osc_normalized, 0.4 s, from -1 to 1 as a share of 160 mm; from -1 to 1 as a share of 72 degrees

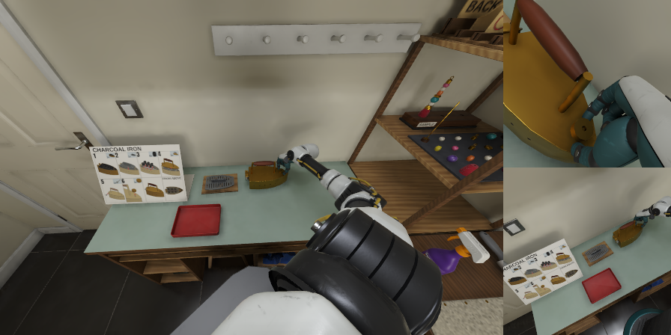R 419 -598 89, 2 11 -99, 98 -20 -1, 17, tips 14 25 124, 16 70 126, 7 44 64, -10 42 57, -22 41 52. Base. Camera 50 -60 761, 53 -46 -72, -66 -75 0

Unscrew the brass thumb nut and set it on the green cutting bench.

[-0.006, 0.004, 0.006, 0.021, -0.013, -0.376, 0.62, 0.000, 0.000, 0.000, 0.000, 0.000, 0.000, 0.000, 0.000, 0.000, 0.001, 0.002, 0.002, 0.000, 0.000, 0.000, 0.000, 0.000, 0.000]
